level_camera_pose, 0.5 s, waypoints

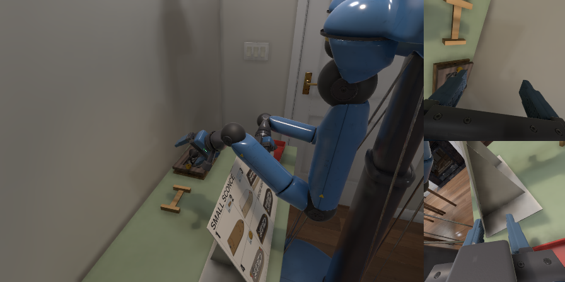R 170 642 837, -24 47 -85, -81 38 44, 42. L -103 512 758, -68 57 46, -64 -77 1, 94. Base. Camera 766, -2 53 85, 100 4 0
R542660459476547415419538544042 L474628439432557546436423501094 B500500500

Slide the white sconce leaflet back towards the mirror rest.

R527654478450576459432495573094
